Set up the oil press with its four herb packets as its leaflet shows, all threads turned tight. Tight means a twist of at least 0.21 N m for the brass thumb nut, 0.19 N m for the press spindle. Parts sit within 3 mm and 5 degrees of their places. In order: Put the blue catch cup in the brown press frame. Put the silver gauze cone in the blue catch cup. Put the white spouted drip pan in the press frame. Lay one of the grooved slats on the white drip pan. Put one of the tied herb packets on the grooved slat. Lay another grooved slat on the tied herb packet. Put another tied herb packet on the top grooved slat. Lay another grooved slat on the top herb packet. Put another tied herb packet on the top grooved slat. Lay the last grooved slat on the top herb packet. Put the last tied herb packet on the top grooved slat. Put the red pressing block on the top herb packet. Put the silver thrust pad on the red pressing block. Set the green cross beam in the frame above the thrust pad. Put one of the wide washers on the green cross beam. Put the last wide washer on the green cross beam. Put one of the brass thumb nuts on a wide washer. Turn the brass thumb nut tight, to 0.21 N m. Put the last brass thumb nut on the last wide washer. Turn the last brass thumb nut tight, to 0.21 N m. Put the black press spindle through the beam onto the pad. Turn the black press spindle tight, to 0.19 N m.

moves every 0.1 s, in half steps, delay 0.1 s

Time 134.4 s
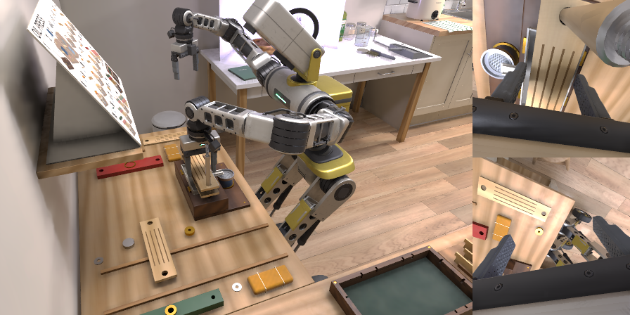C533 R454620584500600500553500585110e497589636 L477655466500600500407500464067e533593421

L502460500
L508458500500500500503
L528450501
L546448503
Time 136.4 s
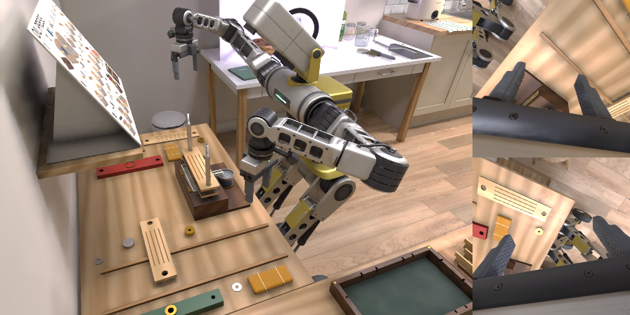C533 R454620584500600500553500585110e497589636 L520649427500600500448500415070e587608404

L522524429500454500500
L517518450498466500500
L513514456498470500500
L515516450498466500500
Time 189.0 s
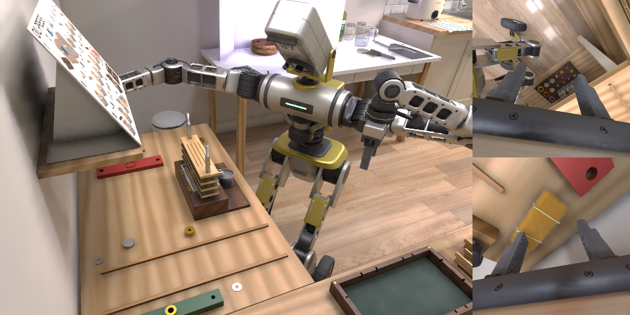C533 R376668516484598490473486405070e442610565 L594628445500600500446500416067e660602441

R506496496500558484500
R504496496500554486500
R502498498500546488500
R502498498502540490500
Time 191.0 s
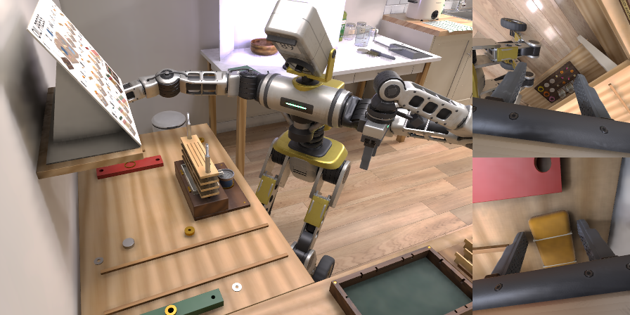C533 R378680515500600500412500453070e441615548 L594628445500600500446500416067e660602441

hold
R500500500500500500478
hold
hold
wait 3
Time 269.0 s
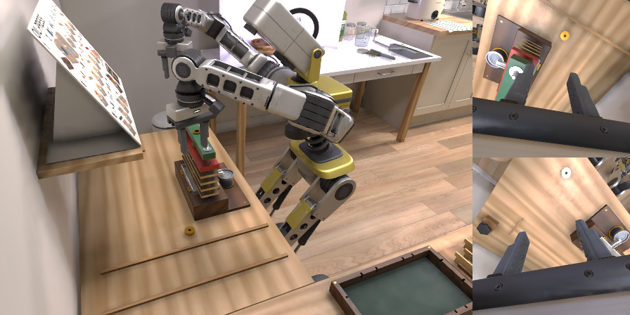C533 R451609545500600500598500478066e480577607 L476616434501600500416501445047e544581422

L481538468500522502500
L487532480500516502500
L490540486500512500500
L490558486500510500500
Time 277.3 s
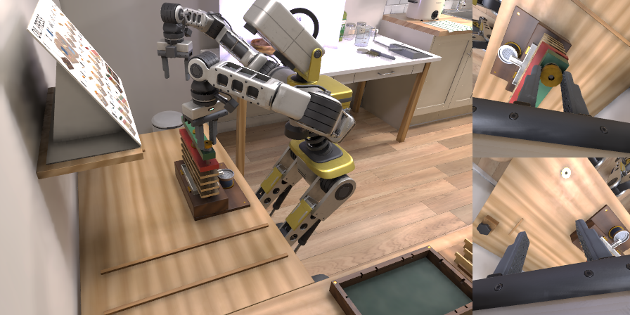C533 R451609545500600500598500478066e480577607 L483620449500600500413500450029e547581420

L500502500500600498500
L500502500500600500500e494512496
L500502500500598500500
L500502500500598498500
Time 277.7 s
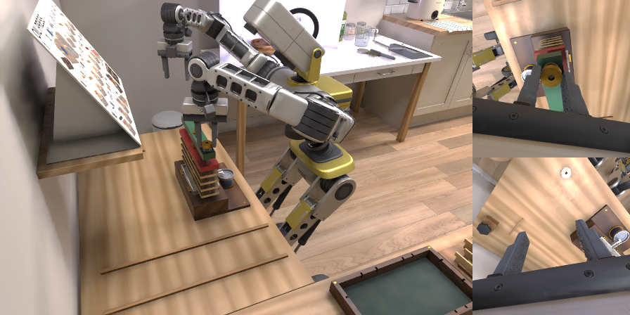C533 R451609545500600500598500478066e480577607 L484620449500600500403500522029e546584419

L500502500500600498500
L500502500500600498500e494510498
L500502500500600500500e502494502
L500502500500598500500
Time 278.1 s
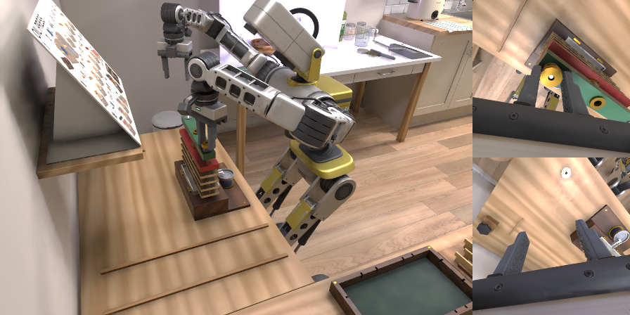C533 R451609545500600500598500478066e480577607 L484620449500600500435500576029e545586418

L500502500500598498500e496508498
L500502500500594498500
L500502500500570500500
L500502500500542500510
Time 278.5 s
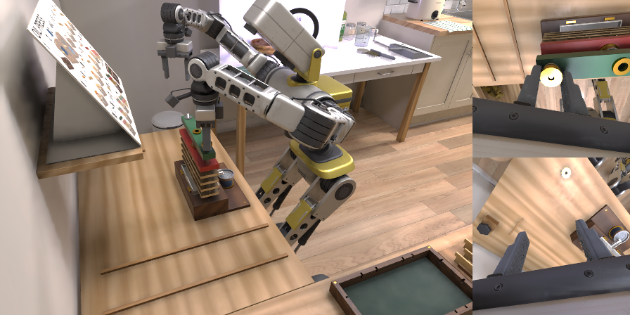C533 R451609545500600500598500478066e480577607 L484620449500600500508500600029e544588418

L500500500500518500500
L500498500500498500500
L500496500500456500500e506488504
L500498500500416500500
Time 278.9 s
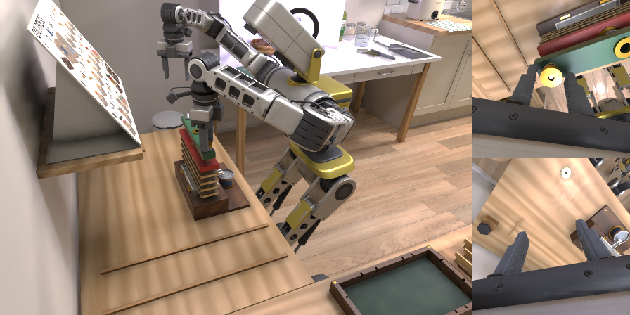C533 R451609545500600500598500478066e480577607 L484620449500600500515500599039e544587418

L500500500500398500500
L500500500500394500500e508484504
L500500500500394502500
L500500502500394502500
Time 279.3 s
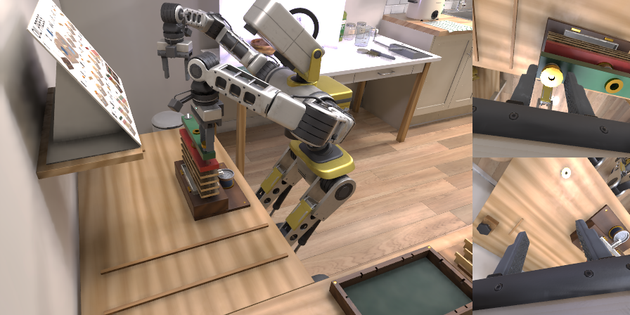C533 R451609545500600500598500479066e480577607 L484620449500600500444500583039e546584419

L500500500500394500500e506482506
L500500500500394500500
L500498500500394500500
L500500500500394500500e508484508
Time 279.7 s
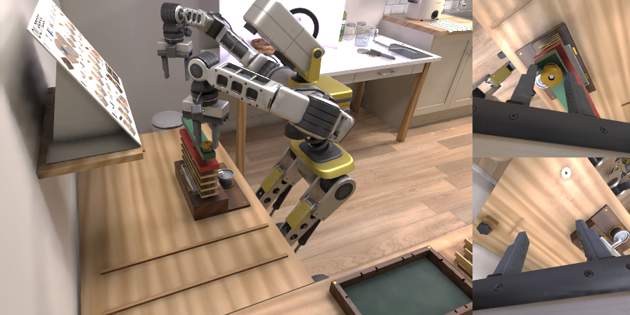C533 R451609545500600500598500478066e480577607 L484620449500600500402500518039e547581420

L500500500500394500500
L500500500500394500500
L500500500500394500500e508480510
L500500500500394500500
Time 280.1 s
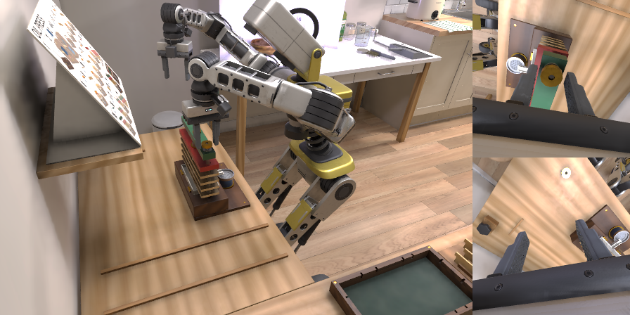C533 R451609545500600500598500478066e480577607 L484620449501600500418501443039e549577422

L500500500500396502500
L500500500498396500500
L500500500500394500500e508476516
L500500500500394500500
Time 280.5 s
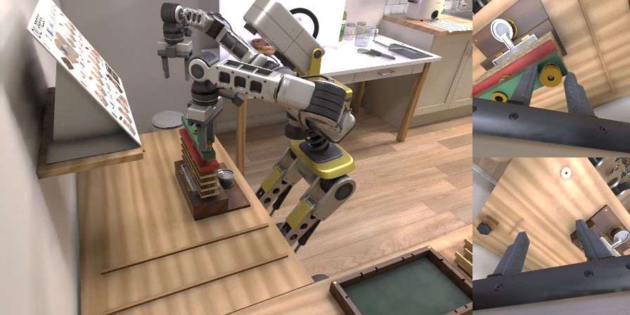C533 R451609545500600500598500478066e480577607 L484620449501600500482500402039e551573424

L500500500500394500500
L500500500500394500500
L500500500498394500500
L500498500498394500500e504488510
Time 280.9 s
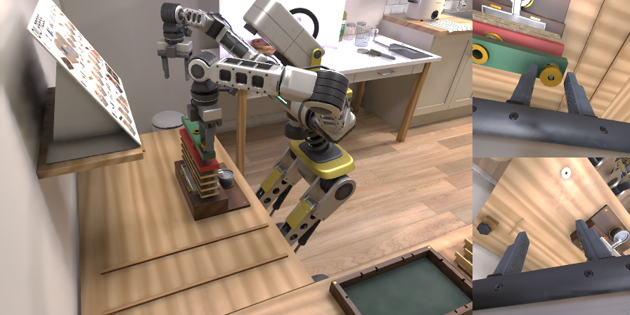C533 R451609545500600500598500478066e480577607 L484620449500600500557500418039e552569427

L500500500500394502500e500498500
L500500500500394502500
L500500500500396500500e500500500
L500500502500400500500
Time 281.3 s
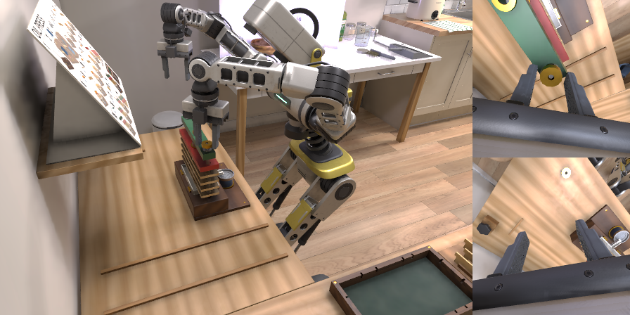C533 R451609545500600500598500478066e480577607 L484620449500600500598500483039e552568428

L500502498500426500500
L500500500500458500484
L500498500500480500500
L500500500
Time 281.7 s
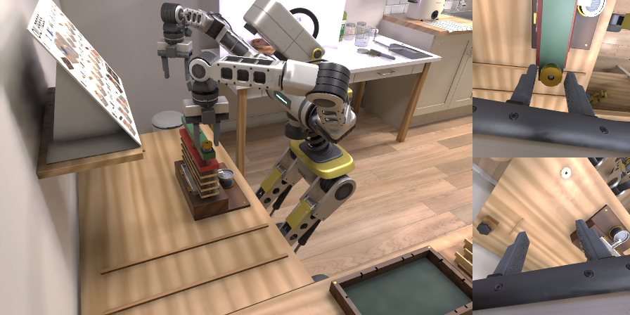C533 R451609545500600500598500478066e480577607 L483620449500600500596500529028e553566429

hold
L500500500500500500493
L500500500500500500504
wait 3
L500500500500546500500
L500500500500592500500
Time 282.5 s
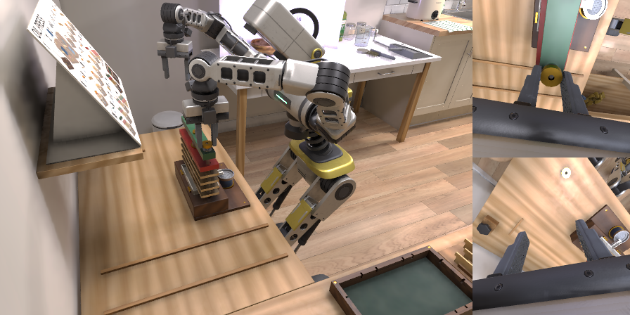C533 R451609545500600500598500478066e480577607 L483620449500600499596500527028e552567428

L500500500500610500500
L500500500500612500504
L500500500500612498500
L500500500500612498500
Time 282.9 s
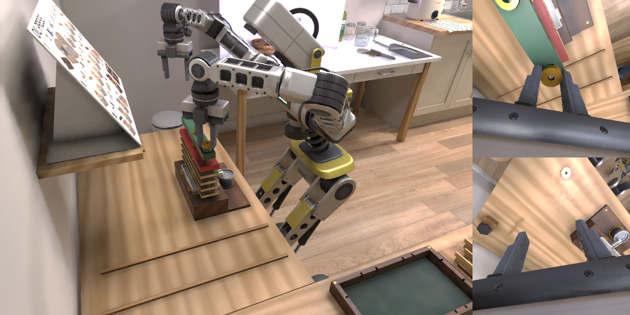C533 R451609545500600500598500478066e480577607 L484620449500600500586500448027e550573424

L500500500500612500500
L500500500500612500500e494518490
L500500500500612500500
L500500500500612500500
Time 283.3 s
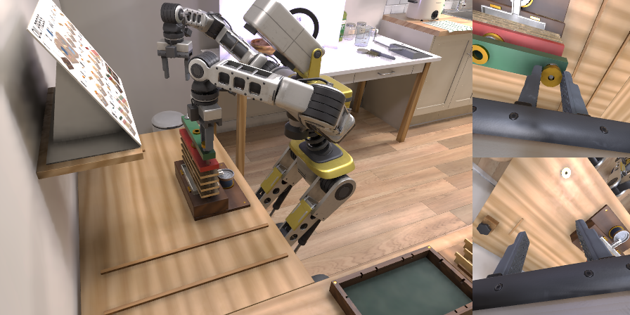C533 R451609545500600500598500478066e480577607 L484620449500600499520499402027e549577421

L500500500500612498500e492516492
L500500500500612498500
L500500500500612500500
L500500500502612500500
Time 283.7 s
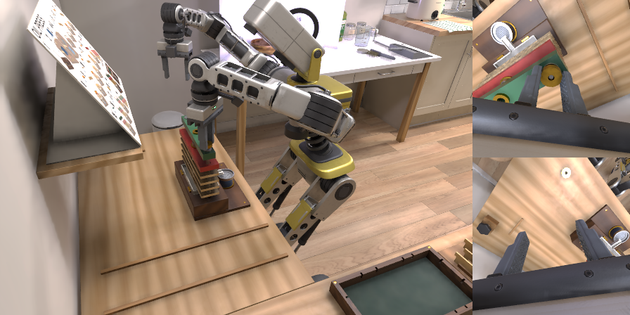C533 R451609545500600500598500478066e480577607 L484620449500600499441500419027e547582420

L500500500500612500500e494514496
L500500500500612500500
L500500500500612498500
L500500500500612498500e492512496
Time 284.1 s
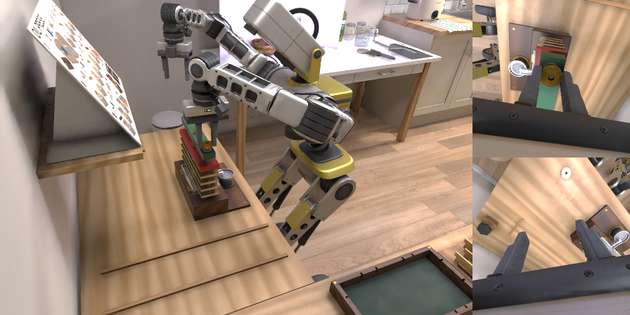C533 R451609545500600500598500478066e480578607 L483620449500600500401500490027e546585418

L500500500500614498500
L500500500500614500500e500498500
L500500500500612500500
L500500500500612498500e502496502
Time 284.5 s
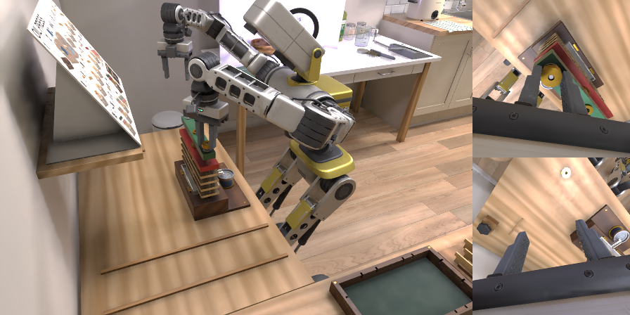C533 R451609545500600500598500478066e480577607 L483620449500600500426500567027e545586418

L500500500500612498500e502494504
L500500500500606500500
L500500500500578500500
L500500500500544500512
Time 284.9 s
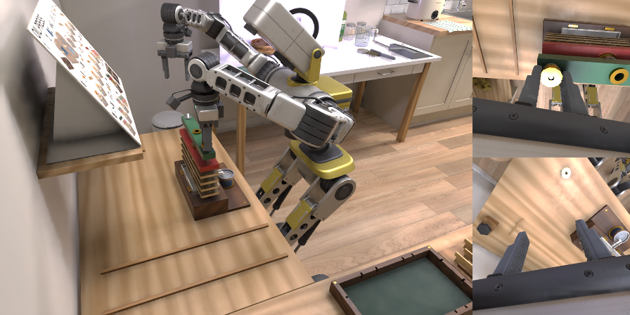C533 R451609545500600500598500478066e480578607 L483620449500600500495500600027e545587418

L500500500500518500500
L500500500500498500500
L500500500500456500500e506488502
L500500500500416500500
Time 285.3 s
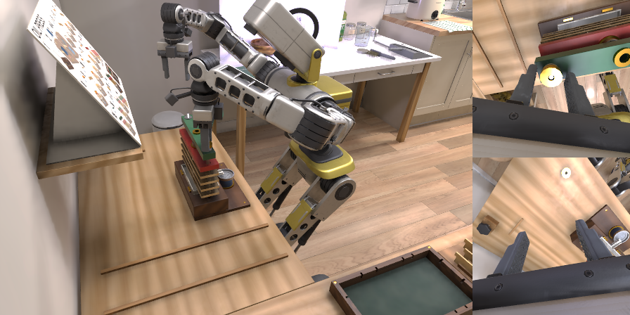C533 R451609545500600500598500478066e480577607 L483620449500600500502500600039e545586418

L502500500500398500500
L500502500500394500500
L500500500500394500500e508482506
L500500500500394500500
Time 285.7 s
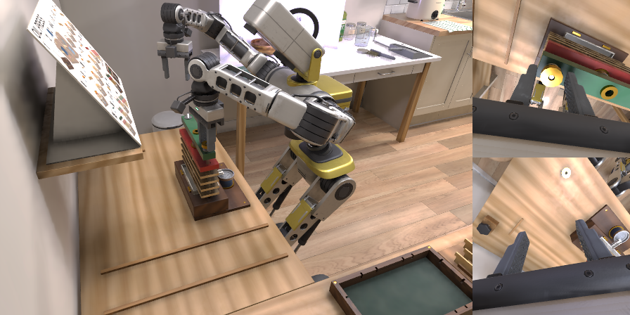C533 R451609545500600500598500478066e480577607 L484620449500600500433500574039e546583419

L500498500500394500500
L500500500500394500500e508482508
L500500500500394500500
L500500502500394500500
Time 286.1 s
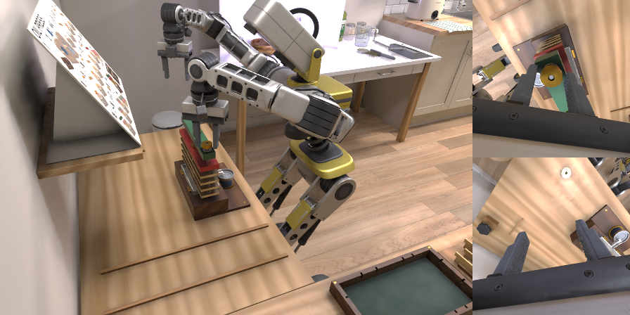C533 R451610545500600500598500478066e480577607 L484620449500600500400500505039e548580420

L500500500498394502500
L500500500498394500500e510478510
L500500500500394500500
L500498500500394502500
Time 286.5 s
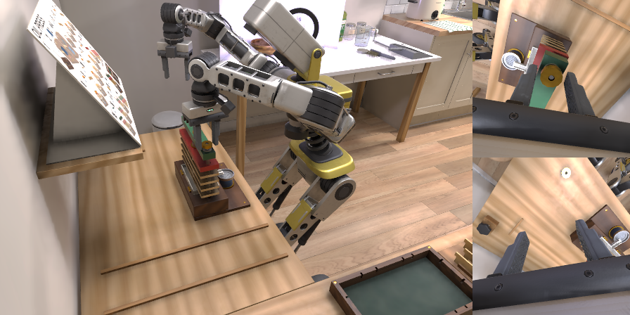C533 R451609545500600500598500479066e480577607 L484620449500600499426500433039e549576422

L500500500500396502500e508480512
L500500500500396500500
L500500500500394500500
L500500500500394500500e508478516
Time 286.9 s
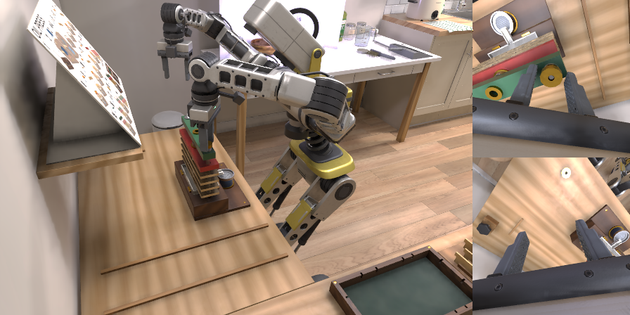C533 R451609545500600500598500478066e480577607 L484620449500600500485500401039e551573424

L500500500500394500500
L500498500500394500500
L500500500500394500500e502492506
L500500500500394500500e500502498
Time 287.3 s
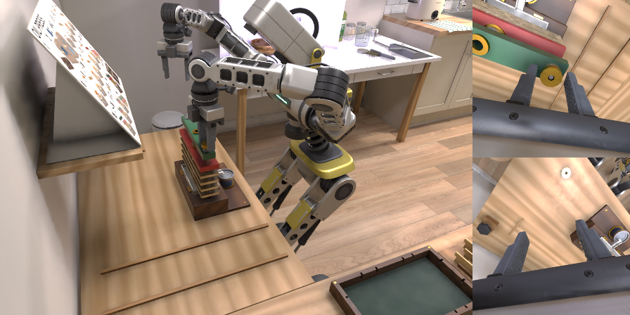C533 R451609545500600500598500478066e480577607 L484620449500600500560500420039e552568427

L500500500500394500500
L500500500500394500500e500500500
L500500500498396500500
L500502498500400500500e498506496
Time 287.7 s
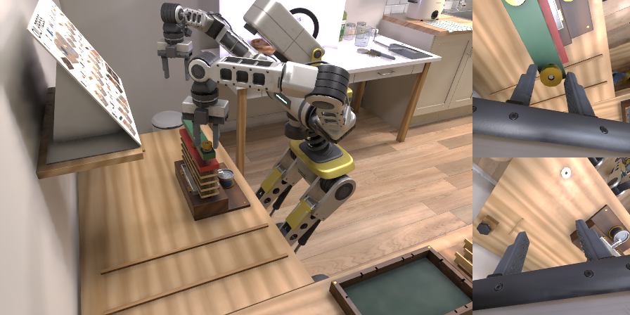C533 R451609545500600500598500478066e480577607 L483620449500600500600500496039e552568428

L500500500500426500500
L500500500500456500483
L500498502500480500500
hold
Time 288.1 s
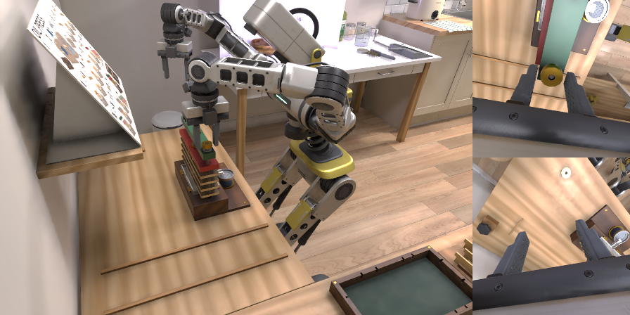C533 R451609545500600500598500478066e480577607 L484620449500600500591500542029e552568428

hold
L500500500500544500492
L500500500500588500500
L500500502500606500500
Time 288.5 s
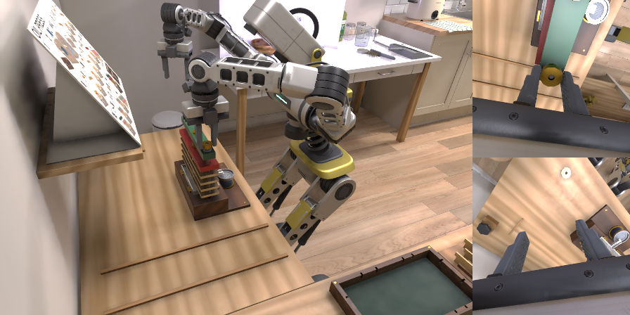C533 R451609545500600500598500478066e480577607 L484620449500600500597500522029e552570426

L500500502500606500500
L500500502500606500500
L500500502500606500500
L500500500500606500500
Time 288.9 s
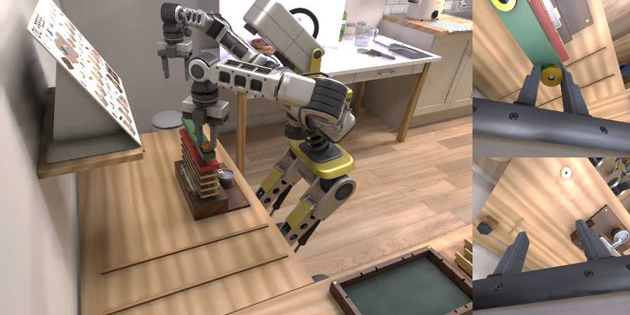C533 R451609545500600500598500478066e480577607 L483620449500600499589500455029e550574424

L500500500500606498500e494516492
L502500500500608498500
L502500500500608498500
L502500500500606500500
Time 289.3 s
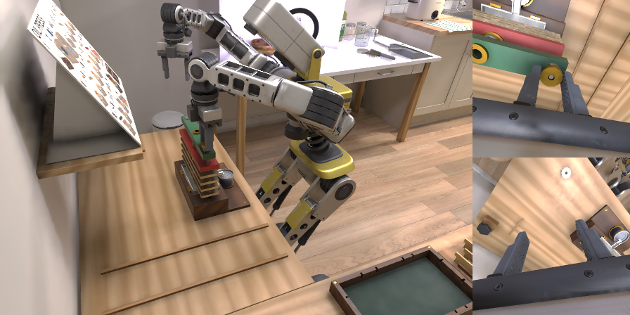C533 R451610545500600500598500478066e480578607 L483620449500600500521500402029e548579421

L502500500500606500500e494514492
L502500500500606498500
L502500500500606498500
L502500500500606498500
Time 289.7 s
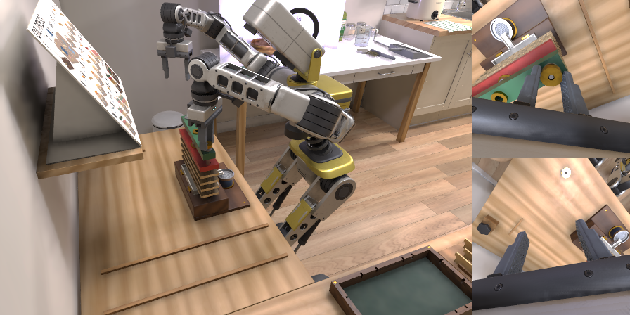C533 R451609545500600500598500478066e480577607 L483620449500600500446500416029e547583419

L502500500500606500500e496512496
L500500500500606500500
L500500500500606498500
L500500500500608498500
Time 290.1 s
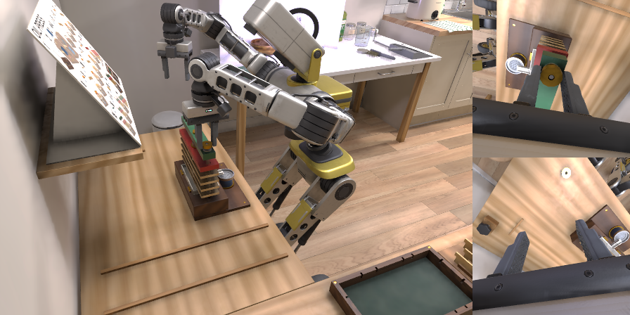C533 R451609545500600500598500478066e480577607 L483620450500600500402500480029e545586418

L500500500500608498500e502496500
L500500498500606500500
L500500500500606500500e500502500
L500500500500606498500e502496502
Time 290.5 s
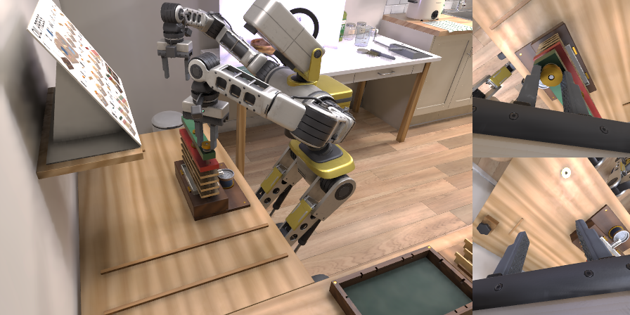C533 R451609545500600500598500479066e480577607 L484620450500600500412500547029e545586418

L500500500500606498500
L500500500500606500500e498504498
L500500500500602500500
L500500500500576500500
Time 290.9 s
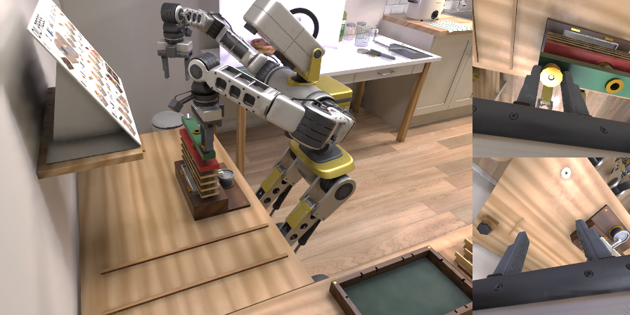C533 R451609545500600500598500478066e480577607 L484620449500600500480500598029e545587418

L500500500500544500510
L500500500500518500500
L500500500500496500500
L500500500500452500500
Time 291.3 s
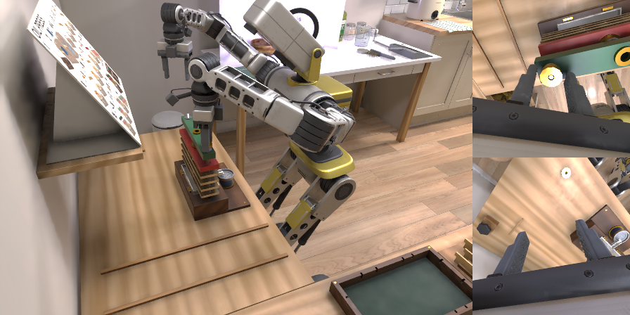C533 R451609545500600500598500478066e480577607 L484620449500600500509500600039e544588417

L500500500500410500500e506484506
L500500500500392500500
L500500500500388500500
L498500500500388500500e506482506
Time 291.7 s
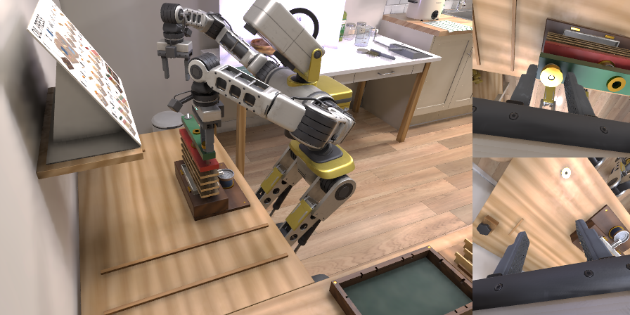C533 R451609545500600500598500478066e480578607 L484621449500600500447500585039e545585418

L500500500500388500500
L500500500500388500500
L500500500500388500500
L500500500500388502500e510480508
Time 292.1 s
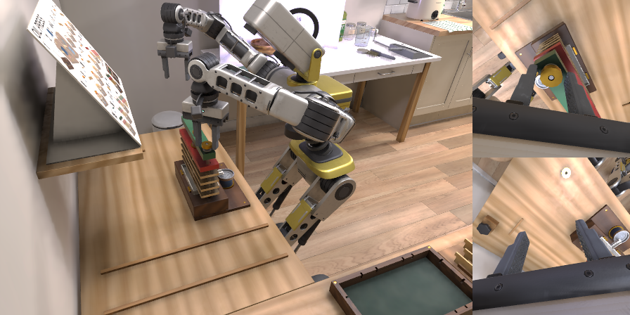C533 R451609545500600500598500478066e480577607 L483621449501600500402501518039e547582419

L500500500498388502500
L502500500500388500500
L500500500500388500500e508480508
L500500500500386500500
